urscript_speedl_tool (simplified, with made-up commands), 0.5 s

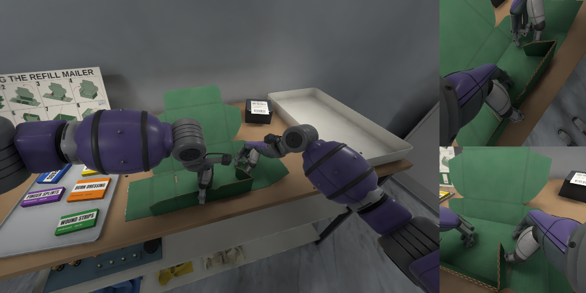R 68 448 388, -50 82 -27, -27 15 95, 25, tips 14 19 124, 15 75 125, 6 43 75, -10 40 66. L -43 444 294, -4 93 -35, -13 -36 -93, 69, tips 15 -5 125, 21 -89 125, 4 -88 125, -12 -89 121. Base. Head -4 42. Camera 475, 0 67 74, 100 0 0

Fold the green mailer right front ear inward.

right: speedl(in_tool([0.050, -0.058, 0.049, 0.08, 0.00, 0.05]), a=5)
right: rq_move(191)
right: set_thumb([0.002, -0.001, 0.002])
right: set_index([0.000, 0.000, 0.000])
right: set_middle([0.000, 0.000, 0.000])
right: set_ring([0.000, 0.000, 0.000])
left: speedl(in_tool([0.000, 0.000, 0.000, 0.00, 0.00, 0.00]), a=5)
left: rq_move(50)
left: set_thumb([0.000, 0.000, 0.000])
left: set_index([0.000, 0.000, 0.000])
left: set_middle([0.000, 0.000, 0.000])
left: set_ring([0.000, 0.000, 0.000])
set_base([0.000, 0.000, 0.000])
set_head([0.00, 0.00])
